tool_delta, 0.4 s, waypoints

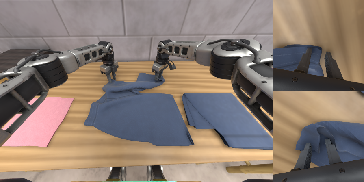R 148 406 485, 0 100 0, -71 0 -71, 32. L -168 413 480, -3 100 -5, 51 5 86, 31. Base. Head 0 48. Camera 1227, 0 74 67, 100 0 0

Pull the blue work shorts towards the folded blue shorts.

R499499500500500500497 L500500504500500500495 B500500500
